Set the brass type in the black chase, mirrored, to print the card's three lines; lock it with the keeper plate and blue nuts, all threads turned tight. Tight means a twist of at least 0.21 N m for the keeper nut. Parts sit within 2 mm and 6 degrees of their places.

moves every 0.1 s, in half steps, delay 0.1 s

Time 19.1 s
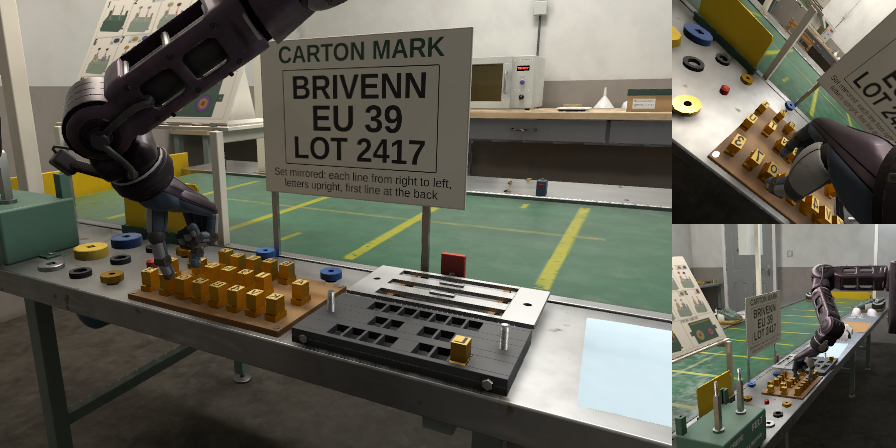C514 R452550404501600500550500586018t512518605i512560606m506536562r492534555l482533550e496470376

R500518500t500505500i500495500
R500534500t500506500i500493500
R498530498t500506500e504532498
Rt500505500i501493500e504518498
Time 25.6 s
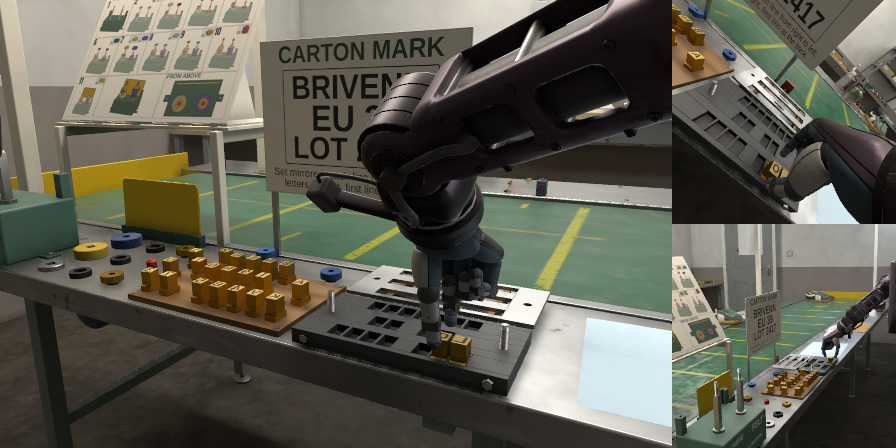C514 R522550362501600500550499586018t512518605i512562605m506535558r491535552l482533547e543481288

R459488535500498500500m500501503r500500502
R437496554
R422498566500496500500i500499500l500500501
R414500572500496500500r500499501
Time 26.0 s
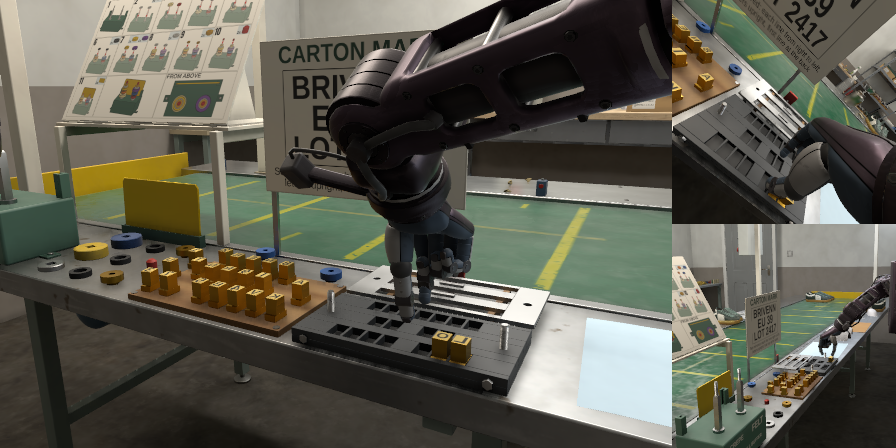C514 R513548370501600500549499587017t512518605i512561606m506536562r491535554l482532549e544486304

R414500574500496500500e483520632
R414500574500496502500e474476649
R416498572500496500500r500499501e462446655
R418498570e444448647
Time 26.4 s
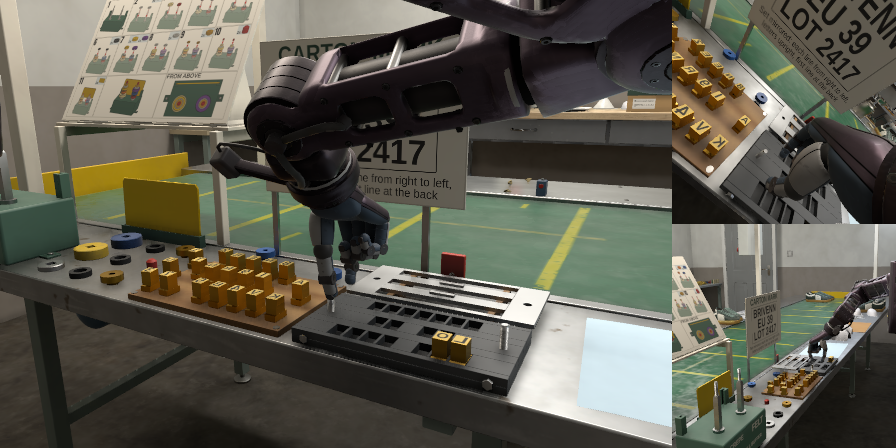C514 R495548385500600500547500588017t512518605i512560606m506536562r491534555l482532550e538483333

R416498570500496500500e433458628
R414498570e425454616
R414498570500496500500e413450608
R414498572500496500500e405452598
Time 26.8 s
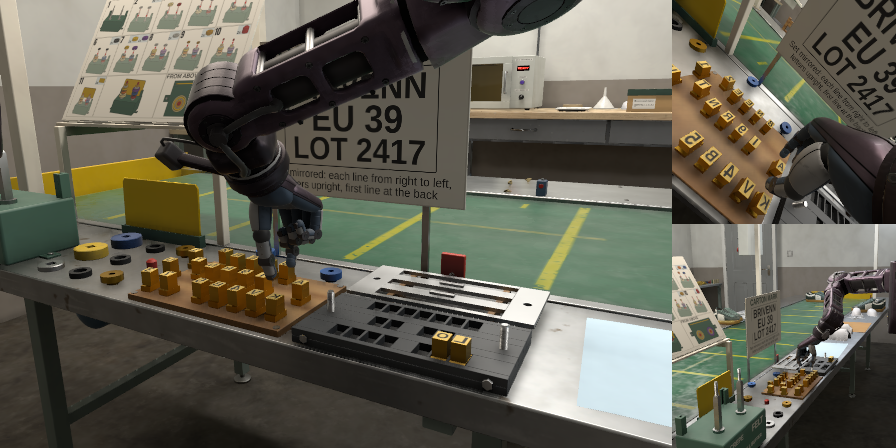C514 R481548397501600500545500589017t512518605i512560606m506536562r492533556l482533550e528477353

R414498572500496500500e410472576
R414498570500496502500e416498560
R418500568502496502500e423510548
R431508556502496500500
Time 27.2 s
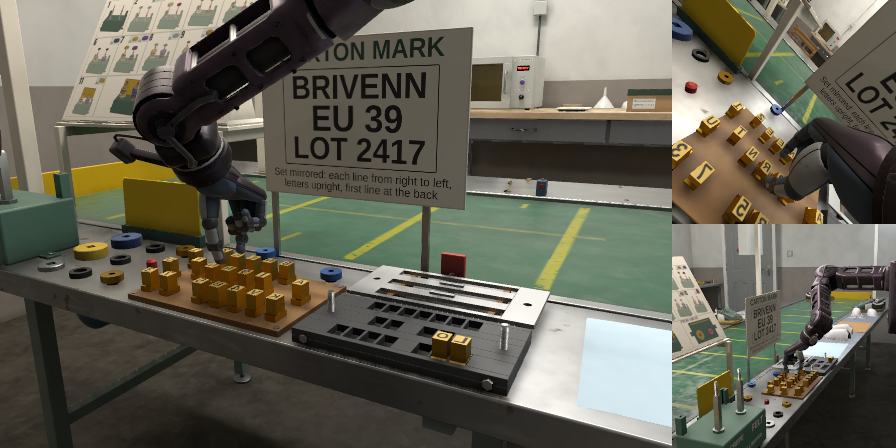C514 R461548414500600499543500590017t512518605i512560606m506536562r492533556l482533550e505471372

R449516541e455534521
R471512521500498500500
hold
hold
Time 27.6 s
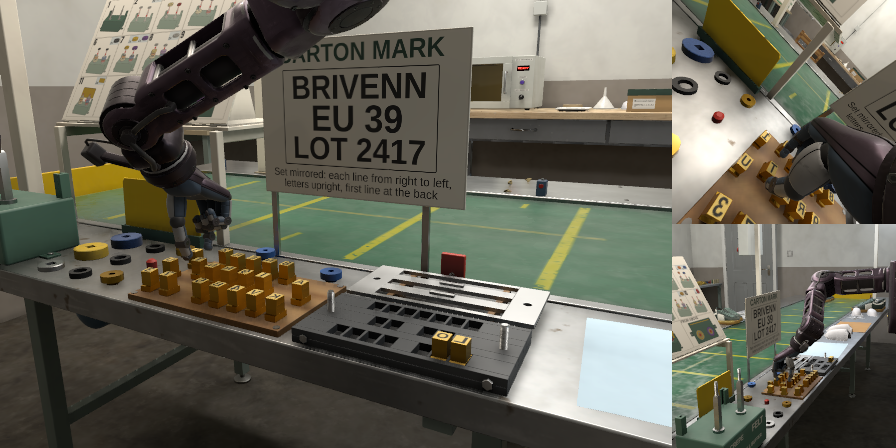C514 R452550421500600500541500591017t512518605i512560606m506536562r492533556l482533550e498476375

R500500498
hold
hold
R500520498t500506500i500493500
R500536498500502500500e498534498
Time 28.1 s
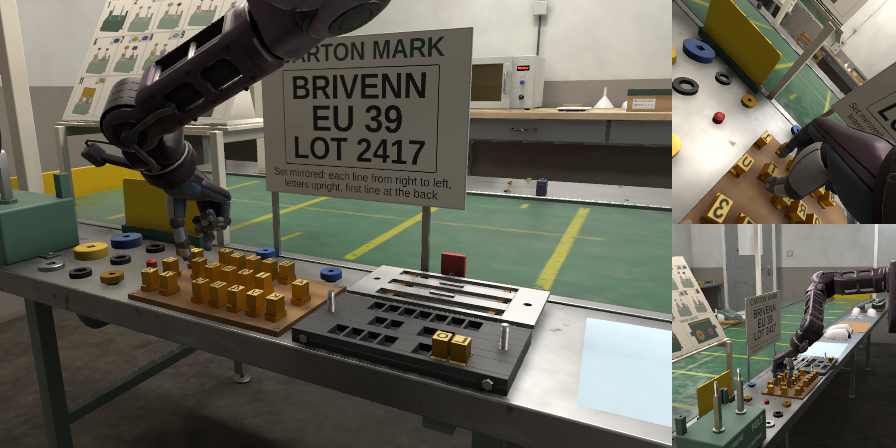C514 R452550421500600500541500591017t512518605i512560606m506536562r492533556l482533550e498477375

R498528498t500506500i500493500e502532496
R498510500t500505500i501493500
Rt500505500i501493500
Rt500505500i501493500
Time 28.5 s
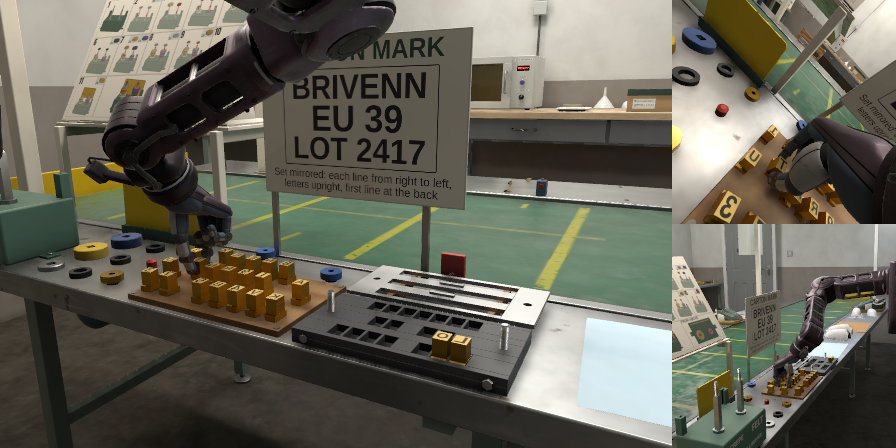C514 R452555421500600500542500591007t513525605i513553606m506536562r492533556l482533550e498481374

Rt501504499i501495498
Rt501508497i502491496m500500498r500500498l500501498
Rm500500497l501500498
Rt500511497i501490497r500500497
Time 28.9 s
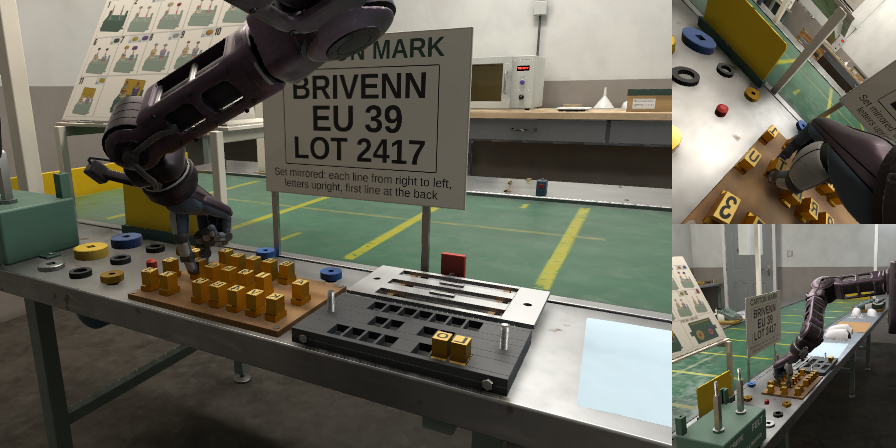C514 R452555421500600500542500591005t513526605i513550606m506536562r492533555l482533550e498481374

Rt501510498i501490498m500500497l501500498
R498496498
R498484500m500500497r500500498l500500498
R498472500e502472502
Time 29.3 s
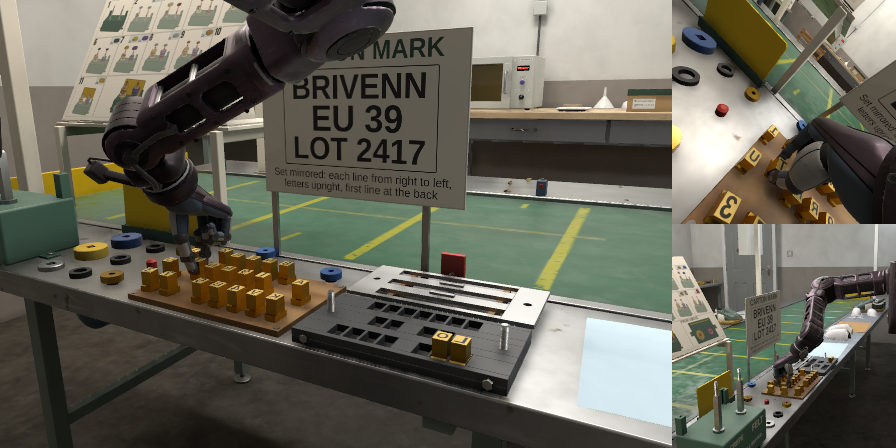C514 R452555421500600500542500591005t512526605i513550606m506536558r492533552l483533547e498480374

R500458500e504456502
R502452494m500501498r500501498l500501499e500444504
R519462480498502498500
R541476461496502496500e530456485
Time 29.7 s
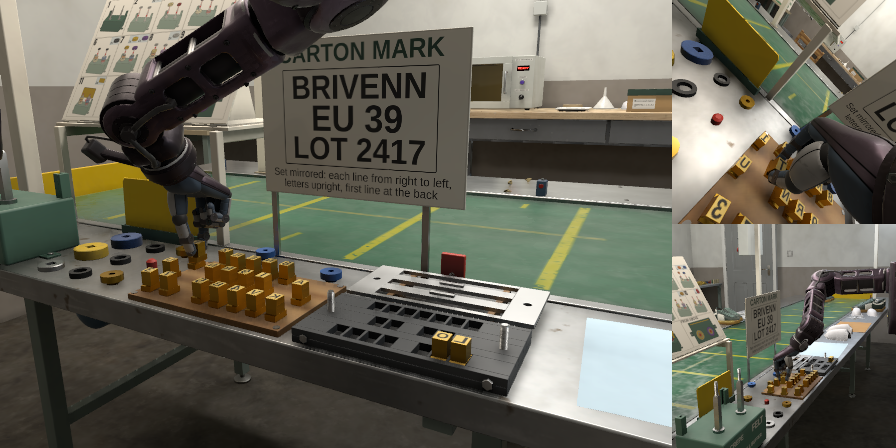C514 R453548421500600500542500591005t512526605i513550606m506537556r492533551l482533546e499473375

R566490442492502496500
R580496430490504494500
R586498424490504494500
R586498422490504492500e561466454
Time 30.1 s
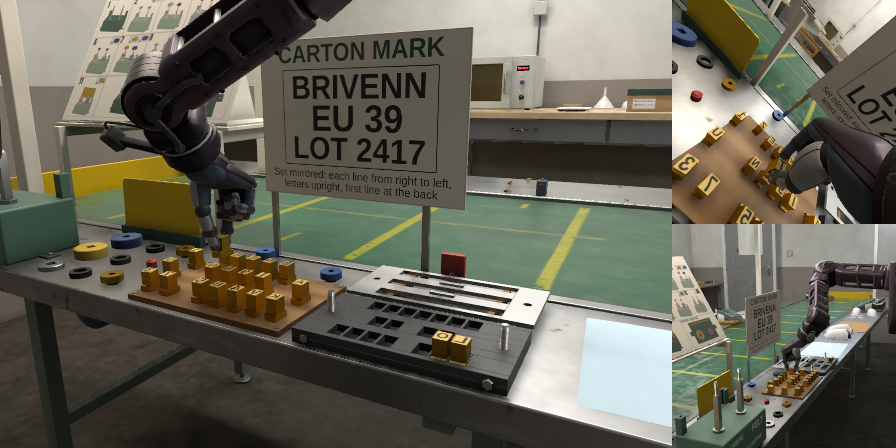C514 R467545409504600495544503590005t513526605i513550606m506537555r492534550l482534545e512465367

R586500422490504492500e553454453
R586500424490504492500e553462447
R586500422490504494500e558474437
R586500422490504492500e562482430
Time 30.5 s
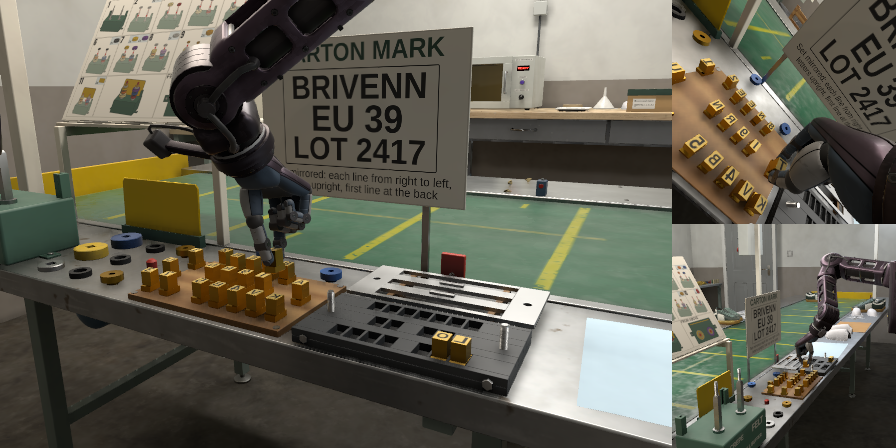C514 R485545393508599489546506588005t513526605i513550606m506537555r492534550l482534545e523458356

R586500424490502492500e562494420
R584500426488502492500
R586498424490504492500
R582500426490504492500e549500399
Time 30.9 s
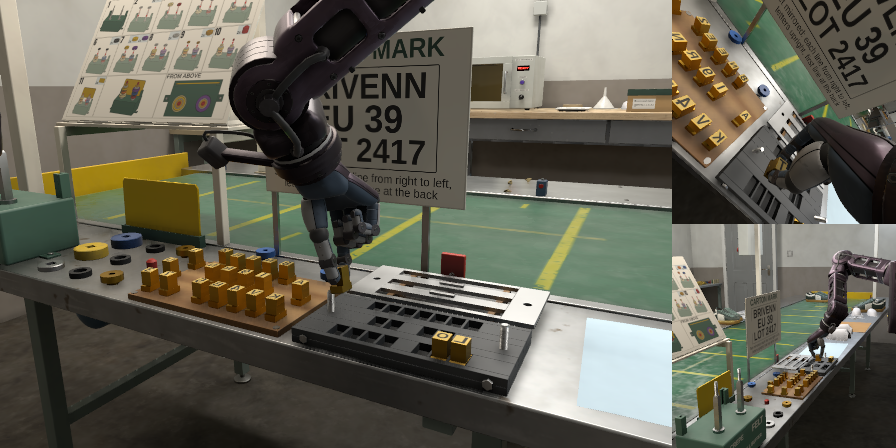C514 R501545379512598483548509587005t513526605i513550606m506537555r492534550l482534545e533457343

R566508440492504494500e543526403
R549516455494502494500e534536419
R527512477e517530452
R508504492
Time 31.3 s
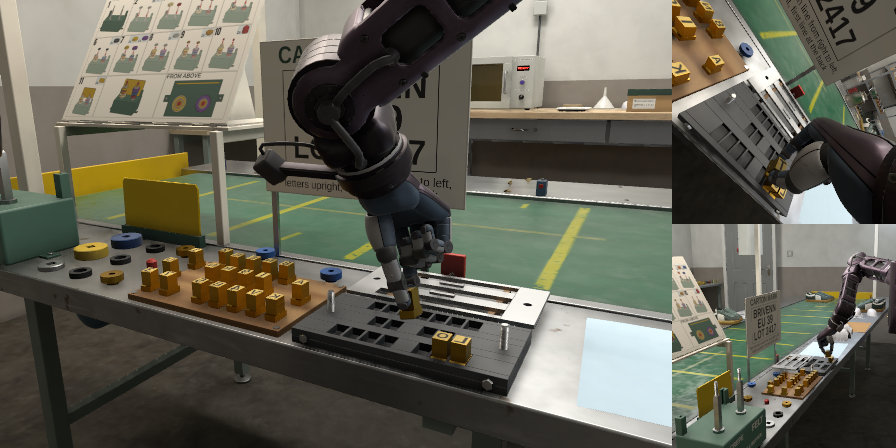C514 R517547365516596477551512585005t513526605i513550606m506537555r492534550l482534545e542462322

R498500500
hold
hold
R498516500500502500500
